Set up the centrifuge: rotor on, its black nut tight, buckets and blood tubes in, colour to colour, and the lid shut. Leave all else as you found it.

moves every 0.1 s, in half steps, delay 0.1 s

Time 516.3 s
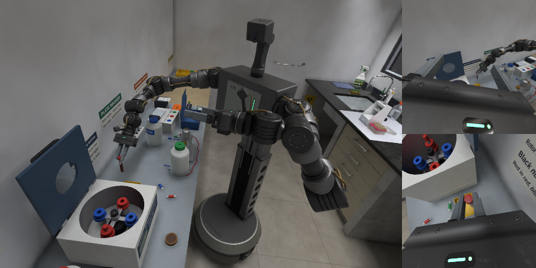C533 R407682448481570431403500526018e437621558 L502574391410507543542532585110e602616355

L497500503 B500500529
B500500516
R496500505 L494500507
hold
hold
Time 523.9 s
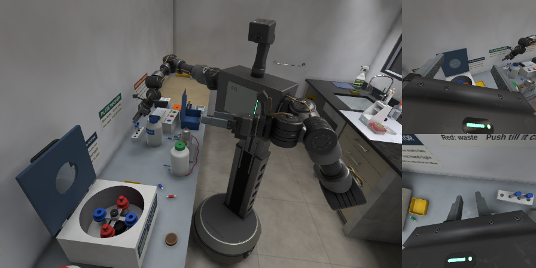C533 R402673542440578485478502597030e459596611 L511574386407507536536532587110e616616357

R485498623501528496500e556474545
R486502621501528496500e549480539
R487514623503526497500
R487526617502526499500
R488550605502522499500
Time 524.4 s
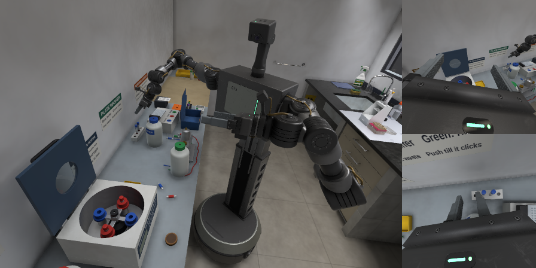C533 R399674569440580498499501600030e469591620 L511574386407507536536532587110e616616357

R489570586502518499500
R492578556502512499500
R495570530
R499542510500502500500
hold
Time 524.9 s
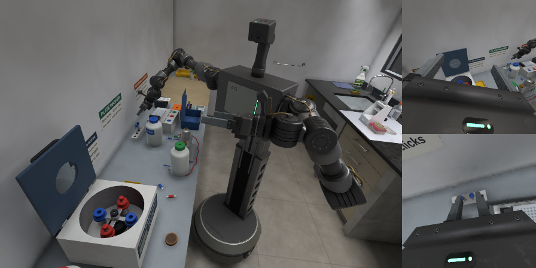C533 R396689588442581507512500599030e469591619 L511574386407507536536532587110e616616357

R502500499
hold
hold
hold
hold
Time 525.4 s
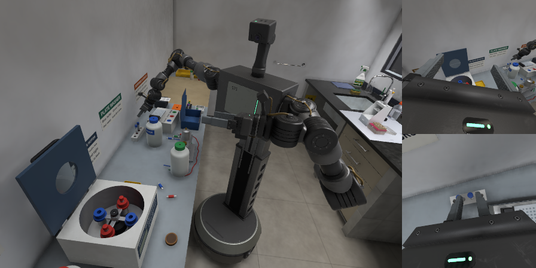C533 R396691588441581508513500599030e468592619 L511574386407507536536532587110e616616357

R501500498
R501500498
hold
hold
hold
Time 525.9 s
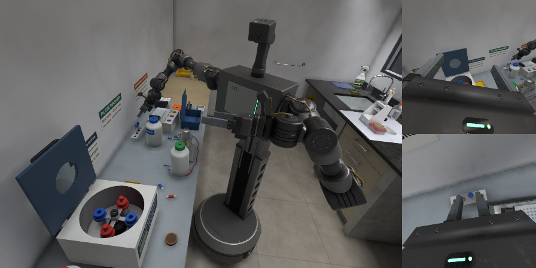C533 R396692588441581508513500599030e468592619 L511574386407507536536532587110e616616357

R490536499
R481570501
R479582502501502498500
R480568503
R485554502
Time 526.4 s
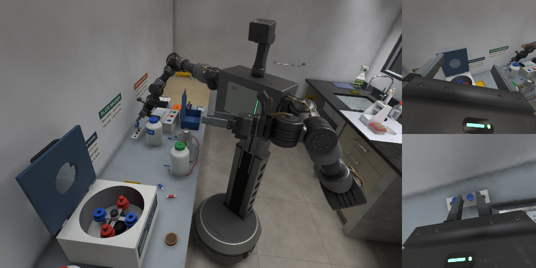C533 R393704588442581508513500599030e462597614 L511574386407507536536532587110e616616357

R491540502
R496524501
hold
hold
R500498500500500500485
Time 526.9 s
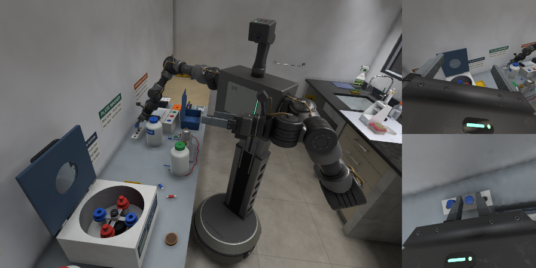C533 R391711588442581508513500599030e457602609 L511574386407507536536532587110e616616357

hold
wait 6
R502500501
hold
hold
hold
